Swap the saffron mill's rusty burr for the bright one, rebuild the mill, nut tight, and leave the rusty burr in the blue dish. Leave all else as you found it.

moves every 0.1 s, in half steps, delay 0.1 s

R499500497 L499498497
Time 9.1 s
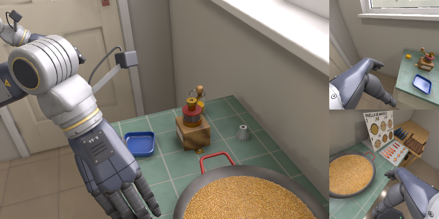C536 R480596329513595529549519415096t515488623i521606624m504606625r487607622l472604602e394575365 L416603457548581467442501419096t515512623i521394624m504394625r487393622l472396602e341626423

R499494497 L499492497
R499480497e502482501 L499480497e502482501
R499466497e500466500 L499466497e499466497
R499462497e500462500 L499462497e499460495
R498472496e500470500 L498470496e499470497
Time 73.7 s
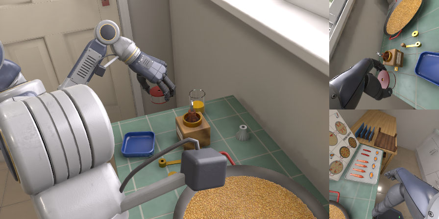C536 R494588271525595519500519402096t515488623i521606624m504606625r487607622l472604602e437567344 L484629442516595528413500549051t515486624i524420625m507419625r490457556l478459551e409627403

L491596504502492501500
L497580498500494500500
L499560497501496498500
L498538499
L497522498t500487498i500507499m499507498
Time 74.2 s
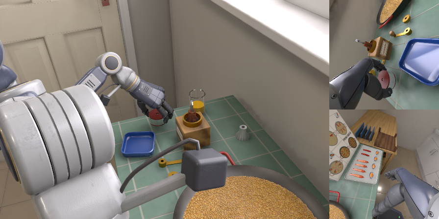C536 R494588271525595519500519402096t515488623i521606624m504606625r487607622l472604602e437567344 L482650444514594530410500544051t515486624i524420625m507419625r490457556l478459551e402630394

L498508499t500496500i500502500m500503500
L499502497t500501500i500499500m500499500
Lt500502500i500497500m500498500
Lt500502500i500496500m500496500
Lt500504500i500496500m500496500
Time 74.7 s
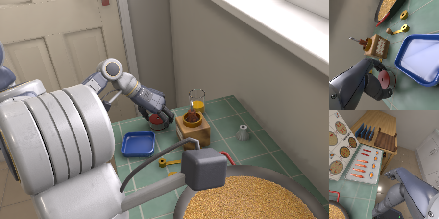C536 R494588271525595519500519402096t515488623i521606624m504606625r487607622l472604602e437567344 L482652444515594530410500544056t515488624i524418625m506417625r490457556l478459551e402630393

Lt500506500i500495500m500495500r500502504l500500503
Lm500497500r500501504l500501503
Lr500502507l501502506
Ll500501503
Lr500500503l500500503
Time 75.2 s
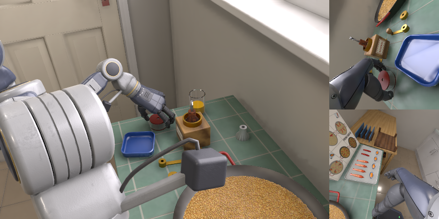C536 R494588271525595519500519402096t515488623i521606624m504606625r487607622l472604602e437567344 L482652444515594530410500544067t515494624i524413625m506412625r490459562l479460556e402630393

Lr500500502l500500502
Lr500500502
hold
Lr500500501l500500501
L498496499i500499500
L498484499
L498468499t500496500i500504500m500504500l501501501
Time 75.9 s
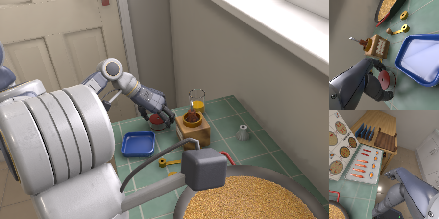C536 R494588271525595519500519402096t515488623i521606624m504606625r487607622l472604602e437567344 L482651444515594530410500544068t515494624i524412626m506412625r490460566l478460559e402630394

L498442499t500488500i500512500m500512500
L499420497500502500500t500488500m500512500
L501408494500506500500t500489500i500511500m500511500
L507404492500508500500t500497500i500505500
L520406482499510502500t500498500i500504500
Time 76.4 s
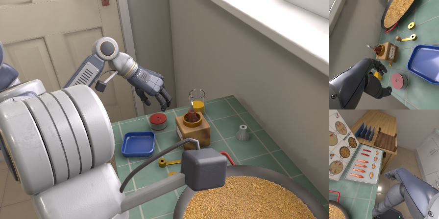C536 R494588271525595519500519402096t515488623i521606624m504606625r487607622l472604602e437567344 L483630443516594530412500547039t515481624i524427626m506427626r490460566l479461560e409627403

L534416469499512502500t500501500e547472558
L551432456500516500500t500495499i499504499m500503499r500500499l500500499
L563450447500518500500t500497500i500501500m500500499r500500501l500499500
L570470439500518500500t500498500i500499500m500499500
L570490439500516500500r500500501
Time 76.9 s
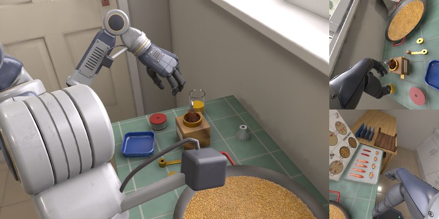C536 R494588271525595519500519402096t515488623i521606624m504606625r487607622l472604602e437567344 L498614431519594527420499559034t515478624i524429625m506429625r490460566l479461560e422620414

L562520446499514497500
L547548458499512497500l500501500
L526560476501508498500
L508554491501504498500t500498500i500503500m500503500
L499544497t500495500i500502500m500502500r500500499l500500499
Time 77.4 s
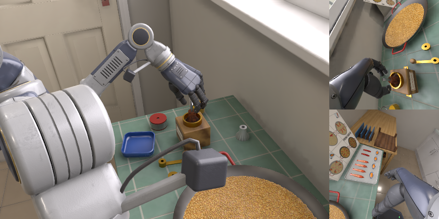C536 R494588271525595519500519402096t515488623i521606624m504606625r487607622l472604602e437567344 L509626422522594525425500567034t515478624i524429625m506429625r490460567l479461560e423621410

L497532498t500498500i500502500m500502500l501500500
L497516498t500494499i500503499m500503499l500500499
Lt500501500i500501500m500501500l500500501
Lr500500501
Lt500498501i500502501m500503501
Lt500496500i500504500m500505500
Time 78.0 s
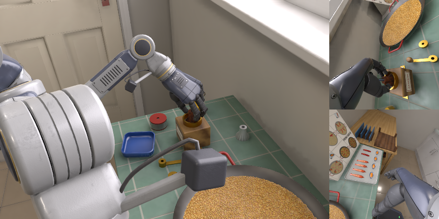C536 R494588271525595519500519402096t515488623i521606624m504606625r487607622l472604602e437567344 L509630422522594525425500567029t515475624i524431625m506431625r490460566l479461560e421623408

Lt500495500i500505500m500505500l500500499
Lt500495500i500506500m500505500
Lt500496500i500505500m500505500
Lt500501500i500506500m500501500
Lt500498499i500502499m500502499
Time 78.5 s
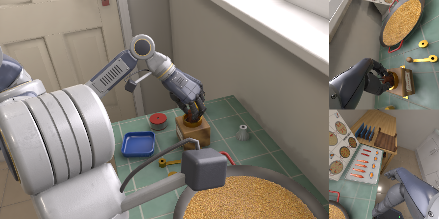C536 R494588271525595519500519402096t515488623i521606624m504606625r487607622l472604602e437567344 L509630422522594525425500567017t515470625i524439626m506437626r490460566l478461559e421623408

L498500499t500491498i499503499m500505498r500500499
Lt501483495i499505498m500507497r500500497l501500497
Lt502481494i498507497m499509496
Lt501487496i499505498m499506497r500500497
Lm500507497r500500497l501499497
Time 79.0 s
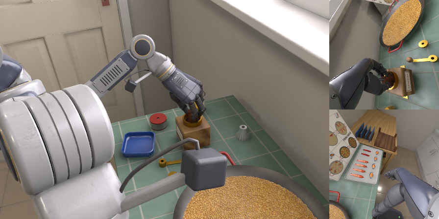C536 R494588271525595519500519402096t515488623i521606624m504606625r487607622l472604602e437567344 L509630422522594525426500567014t515468624i524440625m506438625r490460563l479461557e421623408

Lt501489497r500500497
Lr500500497l500499498
Lr500500497l500500498
L497496498
L497482498r500499498l500499498
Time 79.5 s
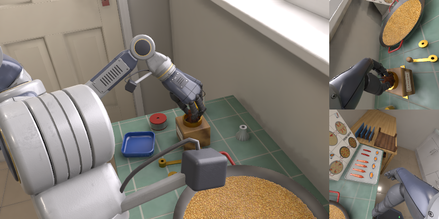C536 R494588271525595519500519402096t515488623i521606624m504606625r487607622l472604602e437567344 L509630422522594525426500567014t515468624i524440625m506438625r491460559l479460553e421623408

L498464499
L499446497t501487496r499499498
L498434496t500488497r499499499l500499499
L498428499t500487496
L497430498t500486496i499506499m499508497r500498499
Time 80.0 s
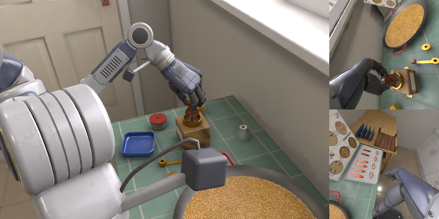C536 R494588271525595519500519402096t515488623i521606624m504606625r487607622l472604602e437567344 L509618422522594525426500567014t516468624i524440625m507438625r490459557l478459551e427618413

L480440495t501484495i499507498
L459458495499498502500i498508497m499509496
L437502493499494502500
L420546490499494502500
L414564489497494501500
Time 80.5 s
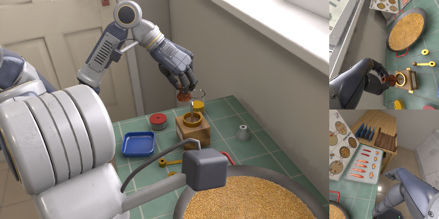C536 R494588271525595519500519402096t515488623i521606624m504606625r487607622l472604602e437567344 L499611421521595525424500565013t516467624i523440625m505438625r490457556l478458551e422621411

L415566490497494501500
L415566490498494503500
L416566488498492503500t500484494i499507498
L420564490499492502500
L427560490499494502500
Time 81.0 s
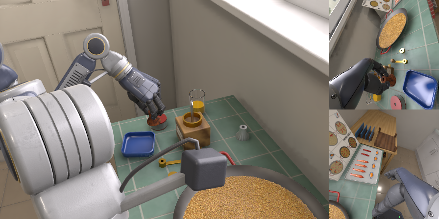C536 R494588271525595519500519402096t515488623i521606624m504606625r487607622l472604602e437567344 L476630418518595524420501560013t516467624i524440625m505438625r490457556l478458551e399630390

L451548492
L476536498
L491520499
hold
Lt499485495m501509496
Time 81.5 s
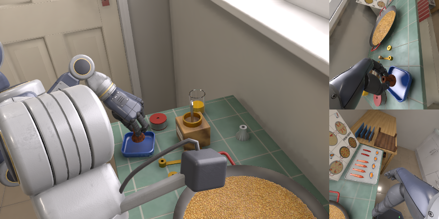C536 R494588271525595519500519402096t515488623i521606624m504606625r487607622l472604602e437567344 L467640418517596524419500558013t516467624i524440625m505438625r490457556l478458551e392630380

hold
hold
hold
L498508499
L498518499
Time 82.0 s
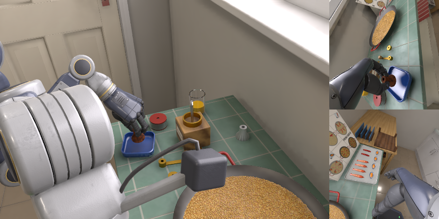C536 R494588271525595519500519402096t515488623i521606624m504606625r487607622l472604602e437567344 L467640418517596524419500558013t515467624i524440625m506438625r490457556l478458551e392630380

L498524499
L498526499
L497524498
L498520496t500488496i499505498m500507497
L498510499t500496499i500502499m500503499
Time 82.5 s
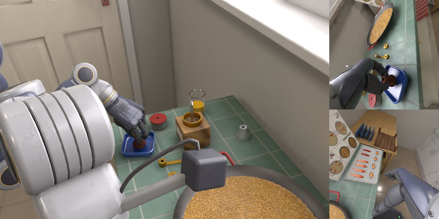C536 R494588271525595519500519402096t515488623i521606624m504606625r487607622l472604602e437567344 L467647418517596524419500558013t515467624i524440625m506438625r490457556l478458551e389630377

Lt500501500i500499500m500499500
L498500499t500502500i500498500m500498500
Lt500503500i500496500m500497500
Lt500503500i500496500m500496500
Lt500506500i500492500m500494500r500502504l500502504
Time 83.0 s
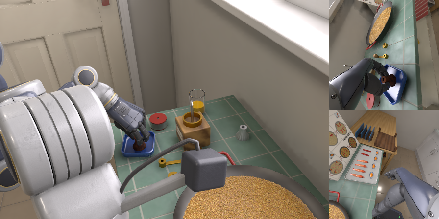C536 R494588271525595519500519402096t515488623i521606624m504606625r487607622l472604602e437567344 L467648418517596524419500558020t515471624i524437625m507435626r490457556l478458551e389630376

Lm500496500r500501503l500501503
Lr500502506l501502506
Lr500500504
Lr500500504l500500503
Lr500500502l500500502
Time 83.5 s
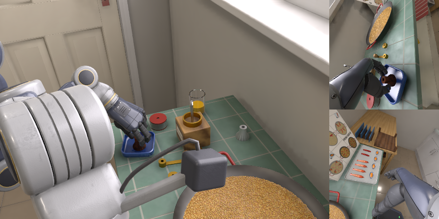C536 R494588271525595519500519402096t515488623i521606624m504606625r487607622l472604602e437567344 L467648418517596524419500558031t515476624i524430625m507430626r490459563l479461557e389630376

Lr500500502l500500502
hold
Lr500501501
L498496499t500502500i499498500m500498499r500501501
L498482499
L498464499m500498500
L498438499500498500500
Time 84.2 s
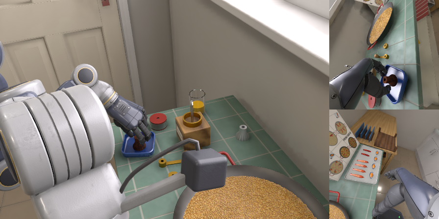C536 R494588271525595519500519402096t515488623i521606624m504606625r487607622l472604602e437567344 L467644418517596524419500558035t515478624i523428625m507428625r490460566l479461559e390630378

L499416497500496500500
L504404498501494498500
L512400500503494499500
L534406501502494501500
L557420501500494500500e578478592
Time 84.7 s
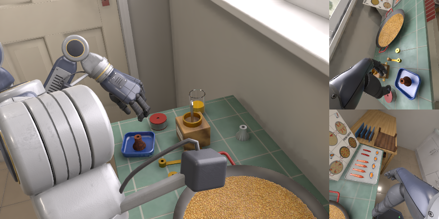C536 R494588271525595519500519402096t515488623i521606624m504606625r487607622l472604602e437567344 L471620418516595526416500554035t515478624i523428625m507428625r490460566l479461559e404629396

L580446502501494498500e571472573
L593468503503494499500
L600484503501494498500
L603494502502494497500
L603500502502494497500
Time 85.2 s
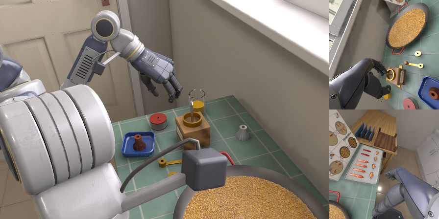C536 R494588271525595519500519402096t515488623i521606624m504606625r487607622l472604602e437567344 L496611419515595528413499549035t515478624i523428625m507428625r490460566l479461559e423621410

L603500502502496497500
L603500502502496497500
L602502504502496497500
L602502504502496497500
L602506504504496498500
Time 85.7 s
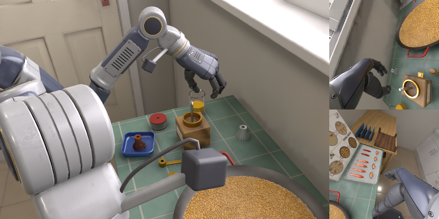C536 R494588271525595519500519402096t515488623i521606624m504606625r487607622l472604602e437567344 L525611421514594530411499545035t515478624i523428625m507428625r490460566l479461559e438611413

L598522502504494498500
L590542501502494497500
L569568501502494497500
L546588501503494495500
L521598500502494497500
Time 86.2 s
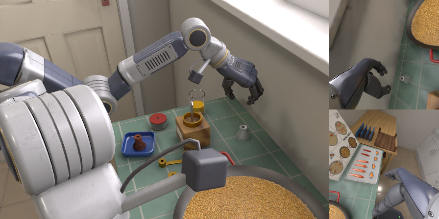C536 R494588271525595519500519402096t515488623i521606624m504606625r487607622l472604602e437567344 L547625421513594533408499539035t515478624i523428625m507428625r490460566l479461559e446606411

L505594499502496497500
L498574499504496498500
L497546498
L497522498
hold
